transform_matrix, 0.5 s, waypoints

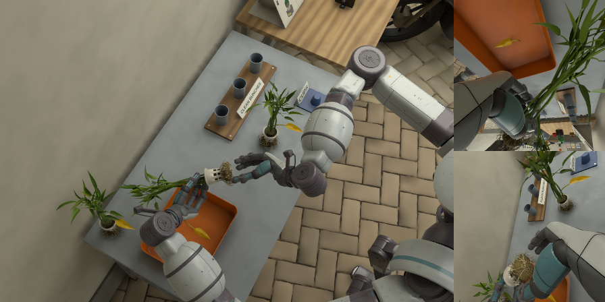R 709 181 276, 71 62 -33, 35 -72 -60, 87, tips 21 4 153, 30 112 154, 5 112 155. L 807 273 229, 20 -98 2, 34 9 94, 20, tips 22 -37 153, 34 -78 154, 9 -76 154. Base. Camera 426 689 1598, 24 -37 -90, -82 -57 2
right matrix: 0.609 0.355 0.709 0.709 -0.308 -0.718 0.624 0.181 0.731 -0.599 -0.328 0.276; gripper: 0.087; thumb: 0.021 0.004 0.153; index: 0.030 0.112 0.154; middle: 0.005 0.112 0.155
left matrix: 0.920 0.338 0.198 0.807 0.179 0.085 -0.980 0.273 -0.348 0.937 0.018 0.229; gripper: 0.020; thumb: 0.022 -0.037 0.153; index: 0.034 -0.078 0.154; middle: 0.009 -0.076 0.154
base: 0.000 0.000 0.000

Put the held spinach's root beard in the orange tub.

right matrix: 0.611 0.356 0.707 0.732 -0.303 -0.720 0.625 0.199 0.732 -0.596 -0.332 0.265; gripper: 0.072; thumb: 0.021 0.013 0.153; index: 0.030 0.103 0.154; middle: 0.005 0.105 0.155
left matrix: 0.920 0.338 0.197 0.807 0.178 0.087 -0.980 0.273 -0.349 0.937 0.019 0.230; gripper: 0.005; thumb: 0.027 -0.065 0.143; index: 0.031 -0.060 0.148; middle: 0.008 -0.062 0.147
